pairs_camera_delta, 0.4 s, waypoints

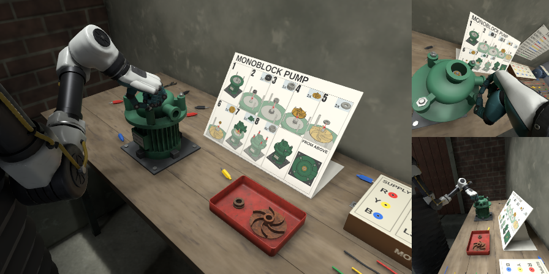R -152 -76 814, 1 77 64, 98 -14 16, 2, tips 17 34 106, 19 57 108, 6 45 63, -10 43 56, -22 42 51. Base. Camera 592, -1 -82 -57

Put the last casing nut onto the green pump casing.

position x=+2 y=+0 z=+3 rotation rx=-0.7 ry=-36.6 rz=-30.0 grip=+10 thumb thumb_x=+0 thumb_y=-7 thumb_z=+0 index index_x=-1 index_y=+8 index_z=+0 middle middle_x=+0 middle_y=-1 middle_z=+5 ring ring_x=+0 ring_y=-1 ring_z=+4 little little_x=+0 little_y=-2 little_z=+3 | base forward=+0 left=+0 turn_left=+0.0
